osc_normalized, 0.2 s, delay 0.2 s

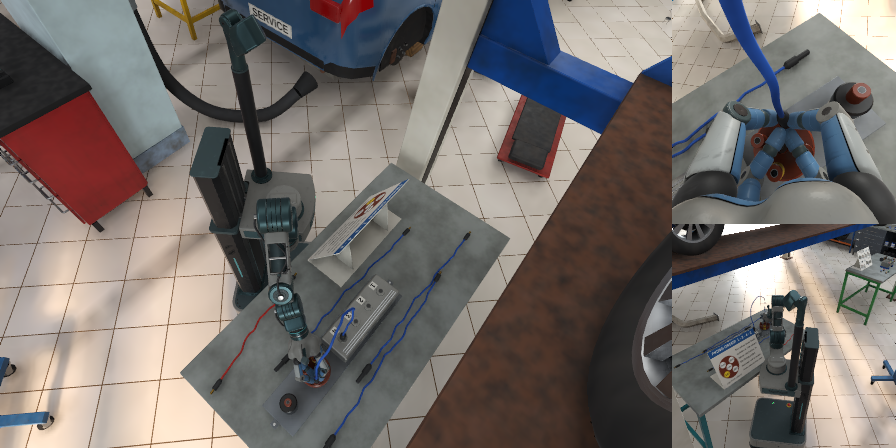R 240 -615 98, 35 -59 -73, -78 25 -58, 13, tips 0 -22 155, 18 0 153, 0 10 150, -7 0 149. Base. Camera 264 -809 1363, 1 52 -86, 100 6 4

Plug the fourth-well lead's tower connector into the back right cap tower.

[0.000, 0.000, 0.039, 0.000, 0.000, 0.000, 1.00, 0.000, 0.000, 0.000, 0.000, 0.000, 0.000, 0.000, 0.000, 0.000, 0.000, 0.000, 0.000, 0.000, 0.000, 0.000]
